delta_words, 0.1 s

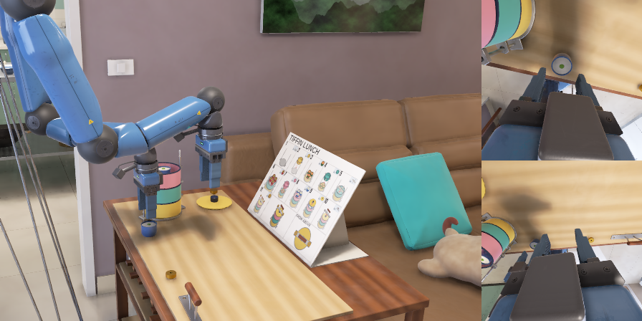R -70 522 1438, 0 100 0, 47 0 -88, 51. L -257 648 1509, 0 100 1, 47 0 -88, 61. Base. Camera 1539, 1 31 95, 100 -3 0

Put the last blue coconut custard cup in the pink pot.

R right 0 L down 3 tipaway 0 B500500500
